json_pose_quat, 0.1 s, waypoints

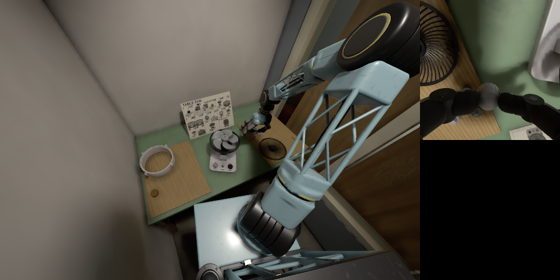R 601 -224 980, 1 3 -100, 13 99 3, 19, tips 0 -24 158, 30 95 176, 0 19 160, -30 95 176. Base. Camera 15 191 1700, 61 -10 -78, -16 -99 0
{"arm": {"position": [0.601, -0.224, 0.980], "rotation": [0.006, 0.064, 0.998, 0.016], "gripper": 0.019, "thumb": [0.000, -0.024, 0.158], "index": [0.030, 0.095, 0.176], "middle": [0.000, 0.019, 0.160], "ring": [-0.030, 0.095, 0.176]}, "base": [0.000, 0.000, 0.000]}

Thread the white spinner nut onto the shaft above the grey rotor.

{"arm": {"position": [0.601, -0.140, 1.013], "rotation": [-0.004, -0.176, 0.984, 0.020], "gripper": 0.006, "thumb": [0.000, -0.015, 0.153], "index": [0.030, 0.094, 0.176], "middle": [0.000, 0.006, 0.153]}}
